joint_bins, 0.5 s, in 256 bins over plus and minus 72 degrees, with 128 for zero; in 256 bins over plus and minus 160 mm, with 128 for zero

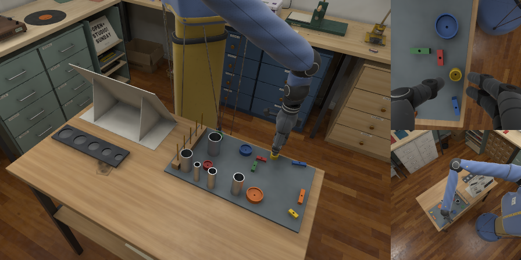R joints 95 7 -127 93 -53 2 39, 722 58 83, 1 0 -100, -73 69 0, 41, tips 0 -33 177, 15 31 178, -15 31 178. Torso joints 922. Base. Camera 1317 -474 853, -68 22 -70, 28 96 3

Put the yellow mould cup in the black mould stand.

122 127 125 123 131 126 125 70 128 128 128 128 128 128 128 128 128 130 128 128 128
